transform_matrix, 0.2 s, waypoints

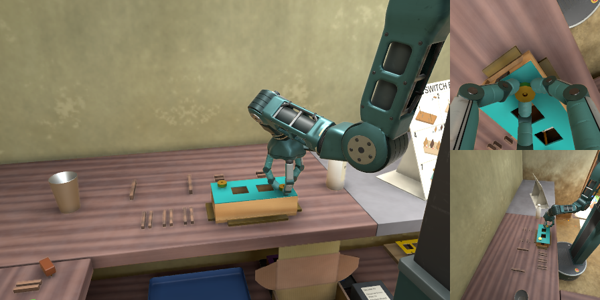R 385 64 77, 0 0 -100, -29 96 0, 19, tips 0 -17 151, 15 9 151, -17 10 152. Base. Camera -357 434 534, 89 -25 -39, -28 -96 -3
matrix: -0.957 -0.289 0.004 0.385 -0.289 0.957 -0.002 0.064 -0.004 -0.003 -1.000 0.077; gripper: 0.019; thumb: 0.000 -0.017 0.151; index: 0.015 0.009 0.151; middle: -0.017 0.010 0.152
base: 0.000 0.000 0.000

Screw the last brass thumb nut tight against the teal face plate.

matrix: -0.999 -0.040 -0.005 0.387 -0.040 0.999 -0.001 0.064 0.005 0.000 -1.000 0.077; gripper: 0.004; thumb: 0.000 0.006 0.137; index: -0.015 -0.008 0.129; middle: 0.016 -0.009 0.127
